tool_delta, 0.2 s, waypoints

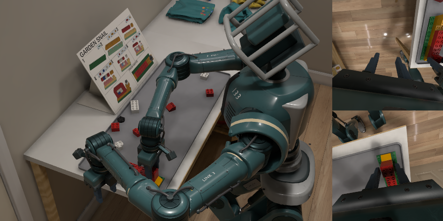R -53 1123 984, 1 100 1, -43 1 -90, 42. L -188 1047 829, 0 100 -1, 66 1 75, 46. Base. Camera 1188, 0 65 76, 100 1 0

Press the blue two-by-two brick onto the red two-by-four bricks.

R500500500500500500500 L500501500500500499500 B500500500
